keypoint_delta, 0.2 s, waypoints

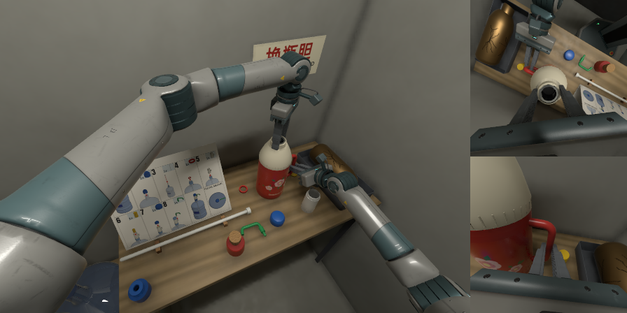R 252 660 591, -37 52 77, 90 0 43, 15. L 158 471 547, 0 100 0, -51 0 -86, 56. Base. Camera 766, 0 71 70, 100 0 0

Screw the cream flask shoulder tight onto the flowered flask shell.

R500501500514501506487500493 L498501502482500530516500469 B500500500
